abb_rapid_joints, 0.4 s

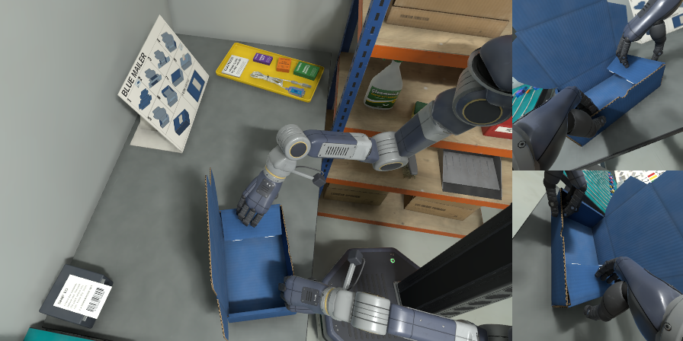R joints 27 24 -34 89 35 -77 -50, 521 -139 881, 14 -10 -98, 55 84 -1, 61, tips 16 8 125, 21 84 125, 4 86 126, -13 86 122, -27 88 109. L joints -13 -6 0 106 15 -53 7, 438 49 858, 8 -35 -93, -98 15 -14, 0, tips 21 -44 123, 16 -55 125, 3 -52 124, -12 -48 121, -26 -50 110. Torso joints 634. Base. Camera 549 269 1760, -2 -52 -85, -100 3 1
T_ROB_R: MoveAbsJ [27.1,23.5,-33.6,89.3,34.6,-77.1,-50.5], vmax, fine, tool0;
T_ROB_R: g_MoveTo 61.4;
T_ROB_R: Set_thumb [15.5,8.4,124.6];
T_ROB_R: Set_index [21.2,84.2,125.4];
T_ROB_R: Set_middle [4.2,85.5,125.6];
T_ROB_R: Set_ring [-12.6,86.0,121.8];
T_ROB_R: Set_little [-27.1,88.2,109.1];
T_ROB_L: MoveAbsJ [-13.3,-6.0,-0.4,105.9,15.0,-53.5,6.6], vmax, fine, tool0;
T_ROB_L: g_MoveTo 0.0;
T_ROB_L: Set_thumb [20.7,-44.0,122.5];
T_ROB_L: Set_index [16.4,-54.7,124.8];
T_ROB_L: Set_middle [3.4,-51.7,124.3];
T_ROB_L: Set_ring [-11.7,-48.2,120.7];
T_ROB_L: Set_little [-26.1,-50.2,109.6];
Set_torso [634.5];
Set_base [0.0,0.0,0.0];

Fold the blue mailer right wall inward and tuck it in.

T_ROB_R: MoveAbsJ [26.8,32.2,-38.9,77.4,43.0,-83.6,-68.4], vmax, fine, tool0;
T_ROB_R: g_MoveTo 61.9;
T_ROB_R: Set_thumb [15.7,8.7,124.5];
T_ROB_R: Set_index [21.2,85.3,125.4];
T_ROB_R: Set_middle [3.9,85.7,125.9];
T_ROB_R: Set_ring [-12.6,86.1,121.8];
T_ROB_L: MoveAbsJ [-13.4,-5.9,-0.7,103.7,14.8,-53.1,7.3], vmax, fine, tool0;
T_ROB_L: Set_thumb [19.6,-72.2,107.2];
T_ROB_L: Set_index [20.0,-35.6,116.1];
T_ROB_L: Set_middle [4.5,-43.1,120.3];
T_ROB_L: Set_ring [-11.2,-45.2,119.5];
T_ROB_L: Set_little [-27.2,-51.1,109.6];
